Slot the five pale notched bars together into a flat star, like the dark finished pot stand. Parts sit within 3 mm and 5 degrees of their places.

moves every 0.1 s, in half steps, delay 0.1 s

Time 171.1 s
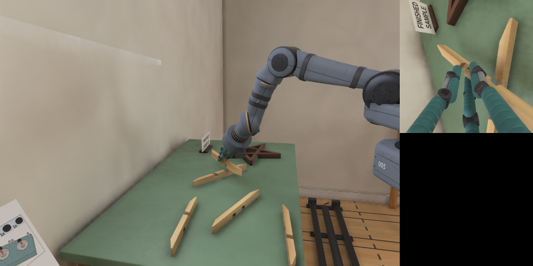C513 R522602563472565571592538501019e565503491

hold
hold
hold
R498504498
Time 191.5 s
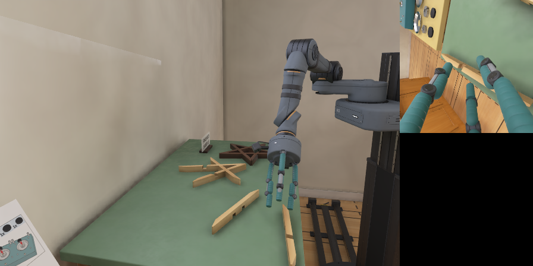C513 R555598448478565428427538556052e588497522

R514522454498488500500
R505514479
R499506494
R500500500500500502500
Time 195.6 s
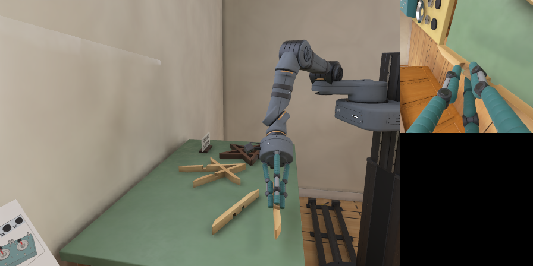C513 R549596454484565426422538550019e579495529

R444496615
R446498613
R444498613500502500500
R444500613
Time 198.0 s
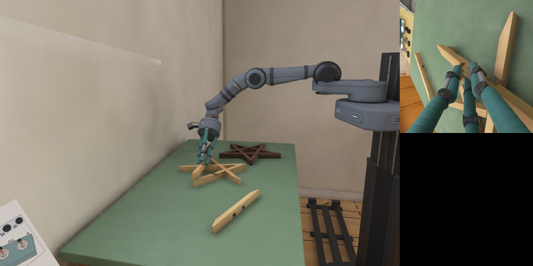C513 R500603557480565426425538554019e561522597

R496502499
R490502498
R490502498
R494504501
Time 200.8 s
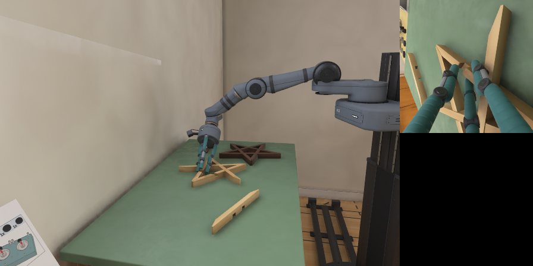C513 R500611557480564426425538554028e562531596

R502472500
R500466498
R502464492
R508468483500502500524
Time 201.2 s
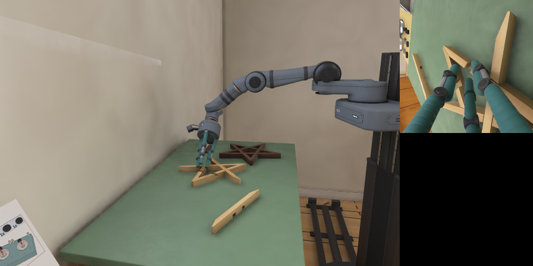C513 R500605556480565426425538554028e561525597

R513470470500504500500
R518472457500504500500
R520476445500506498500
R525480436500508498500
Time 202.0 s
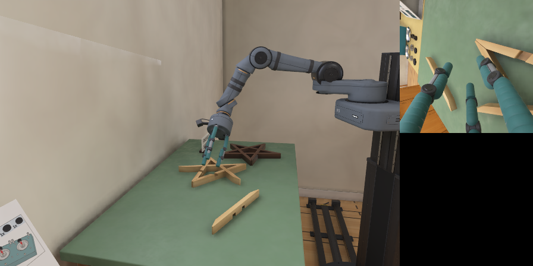C513 R509595532472565430432538562052e563500585

R545494391500512498500
R543498389500514500500
R542504386500514500500
R542506386500514498500
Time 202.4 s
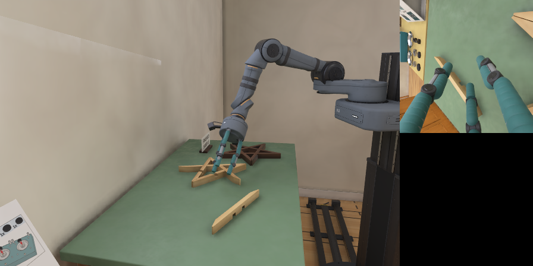C513 R518595509465566433438537569052e568493567

R540510384500514498500
R537516387502514500500
R531524396502512500500
R523526413500510500500
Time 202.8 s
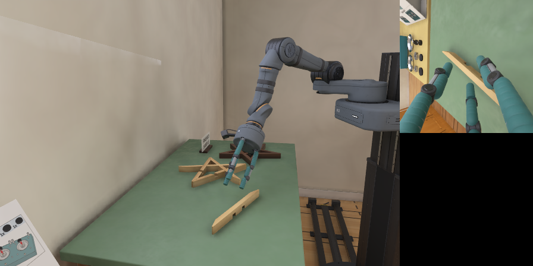C513 R527598482459567438446537576052e577494541

R511528443500508500500
R501522469
R499512487
hold
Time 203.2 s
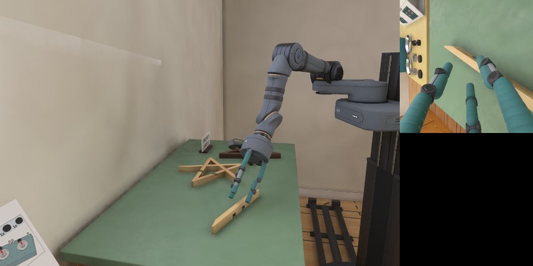C513 R528603474457567440449537578052e579499533

hold
hold
R496502501498502500496
R493506503
R491514502
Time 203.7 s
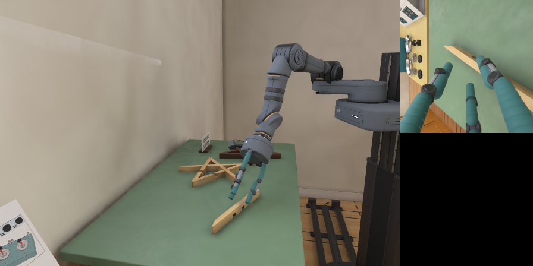C513 R528603474456567440450537578049e578500533

R494520501500500500490
R495526497
R495526495
R497524495
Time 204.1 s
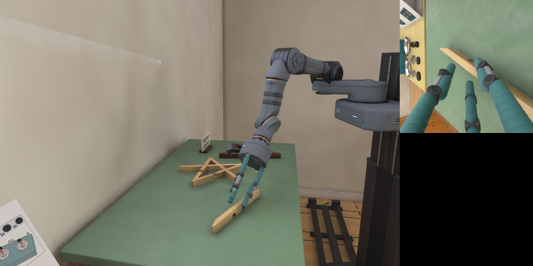C513 R526608473456567440450537578038e576505532

R497516497
R500508500
R500502500
hold
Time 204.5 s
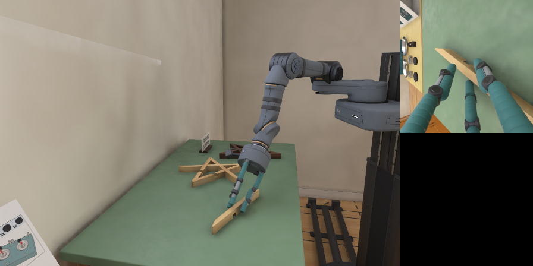C513 R526611473456567440450537578038e576507532

R500500500500500500462
hold
hold
hold
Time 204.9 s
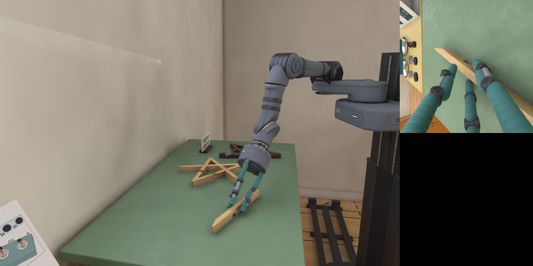C513 R526611473456567440450537578028e576507532

hold
hold
hold
R500492500
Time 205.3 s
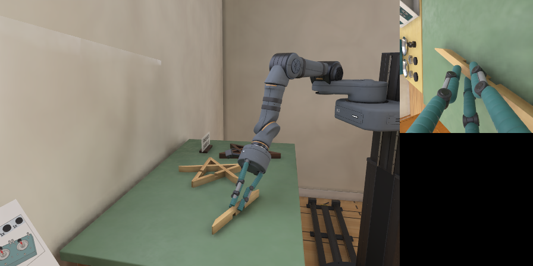C513 R526611473456567440450537578019e576507532

R500480500
R500464500
R502452500
R500456500
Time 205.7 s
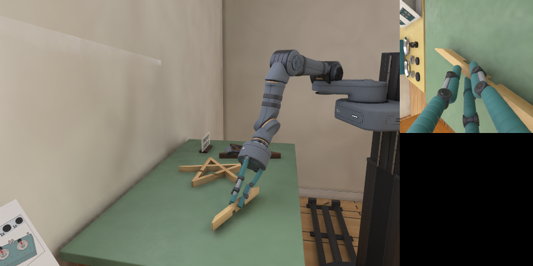C513 R526605473456567440450537578019e577501533

R500470500
R498484500
hold
hold
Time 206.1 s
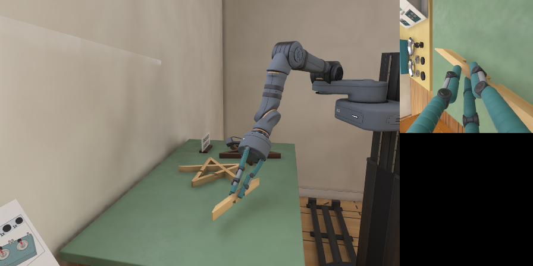C513 R526600473456567440450537578019e578497533

R500500500
R500498502
R498494508500504500500
R494488519500512500500
R487484538500524500500
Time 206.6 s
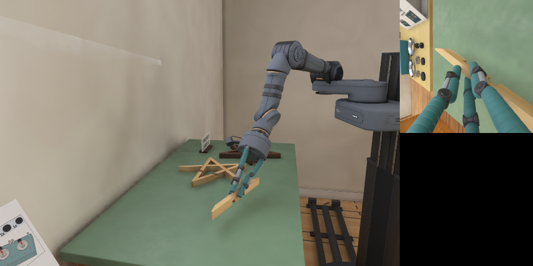C513 R525599474456567440451537579019e578497534

R483484558500534500500
R477486575500544500500
R472492588500550500500
R469494595500556500500
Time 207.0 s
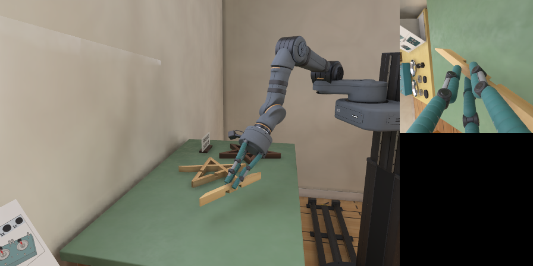C513 R521596488441567455475538589019e583492536

R468498599500560500500
R467500603502562500500
R466500605502562500500
R465502609502564500500
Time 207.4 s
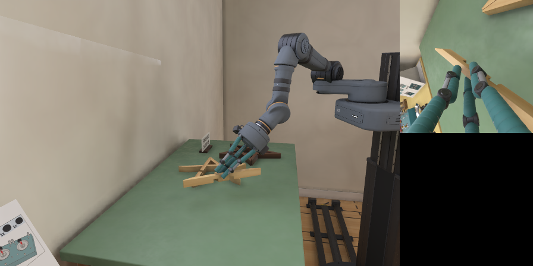C513 R516595506429567479509538592019e584490535

R465506611502566500500
R465510611502566502500
R468514608502564502500e467522491
R470518596502558502500
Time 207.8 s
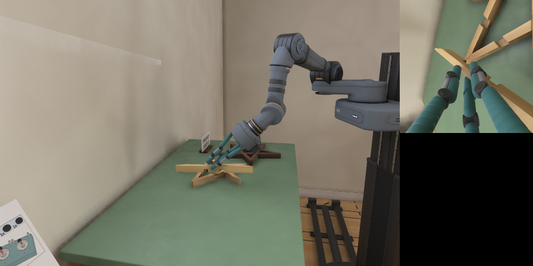C513 R509596530427567514550538578019e578491532

R476524581500550500500
R484526554500534500500
R492522529500518500500
R497512512
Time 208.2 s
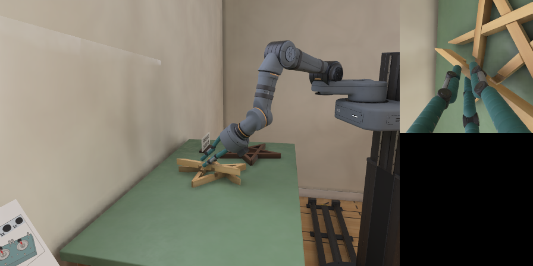C513 R503602548437567540575538555019e570499531

R499504504
hold
hold
hold
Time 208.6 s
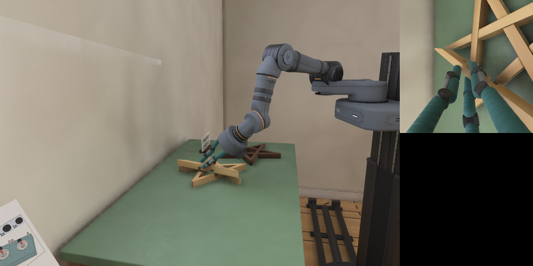C513 R503603549438567540575538554019e570499531

R502504498
R503508497
R503510497
R500510498
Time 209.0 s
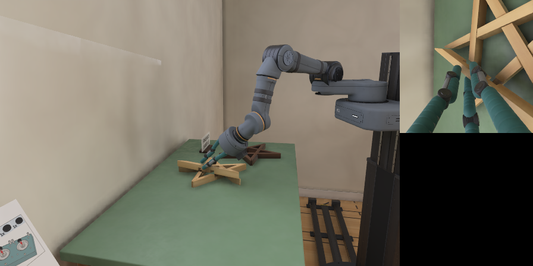C513 R504604548437567540575538554019e570500531

R502510500
R502510502
R502510502
R500510502
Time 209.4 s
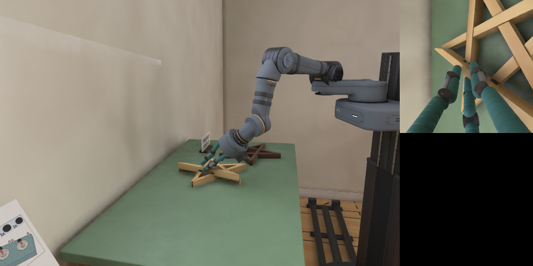C513 R504606548438567540575538554019e569502531

R500508500
R500508500
R500508500
R500510500
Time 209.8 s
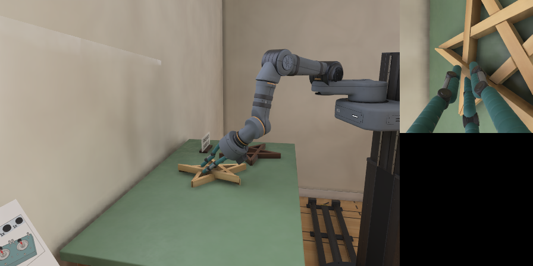C513 R504608548438567541575538554019e569504530

R500510500
R502510500
R502510500
R500508500
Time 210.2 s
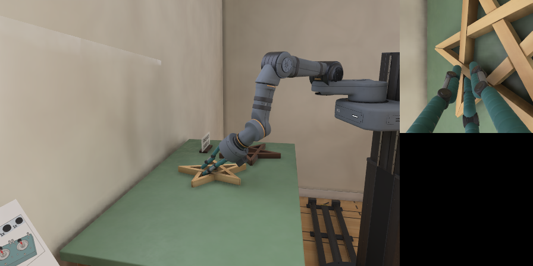C513 R504611548437567540575538554019e568506530

hold
R500504500
hold
hold
R500500500
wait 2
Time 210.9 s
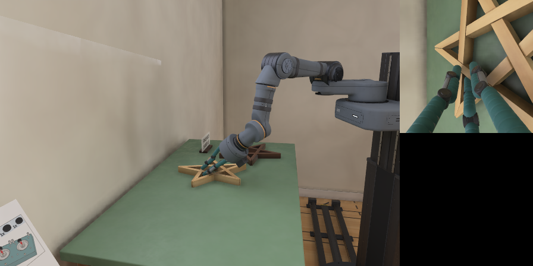C513 R504611548437567541575538554019e568507530

hold
R500500500500500500510
R500500500500500500509
hold
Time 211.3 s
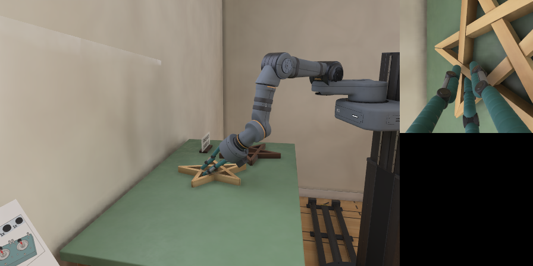C513 R504611548437567541575538554027e568507530

hold
R500498500
R500494500
R500484500
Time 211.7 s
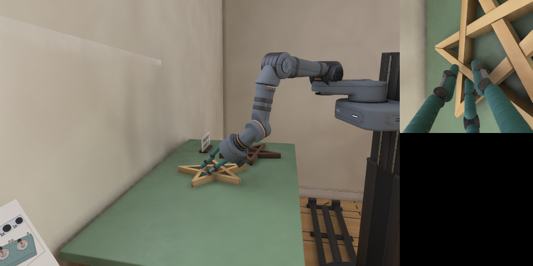C513 R504611548437567540575538554028e568506530

R500472500
R502462500500500500512
R505450497
R512438492500502500540
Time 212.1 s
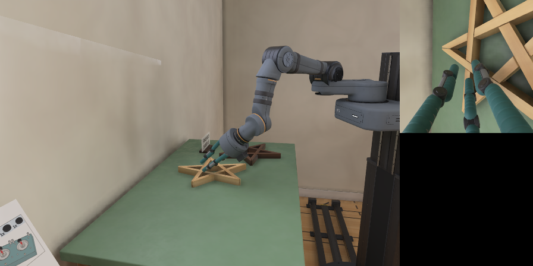C513 R504602548437567540575538554035e570498531

R524426485502500498540
R533422479502500498540
R538428476502500500540
R534440477502502500540e541448493
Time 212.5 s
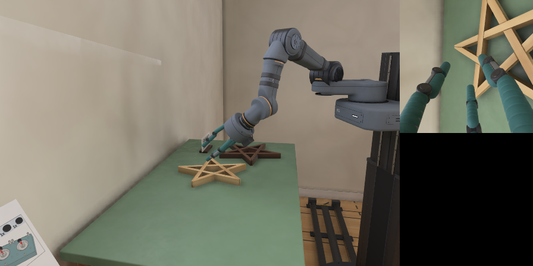C513 R510588545437567540575538554065e575487530

R524460483500502500540e528466494
R516478491500502500540e515484495
R507492495502500498540
hold
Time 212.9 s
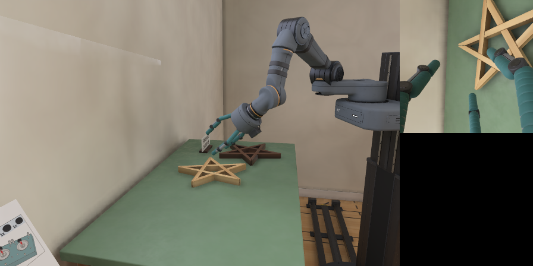C513 R515580542437567540575537554105e581478529

hold
hold
hold
hold
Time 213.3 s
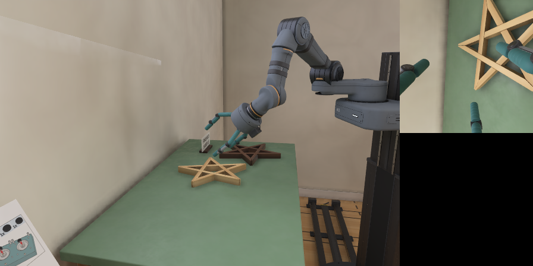C513 R515580542438567541575537555127e581478528

hold
hold
hold
hold
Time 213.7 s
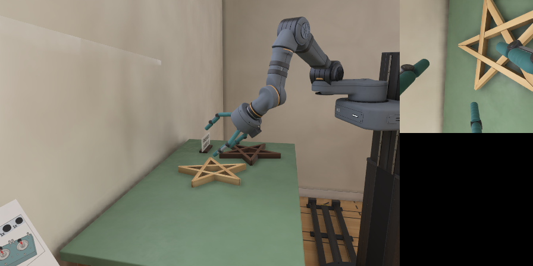C513 R515580542438567541575537555127e581478528

hold
hold
hold
hold
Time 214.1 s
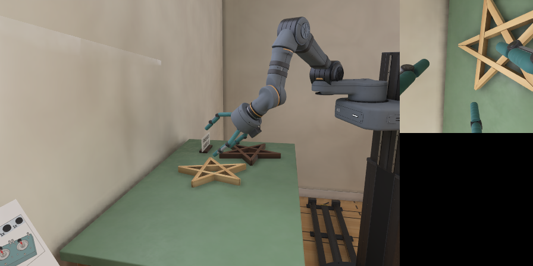C513 R515580542438567541575537555127e581478528

done
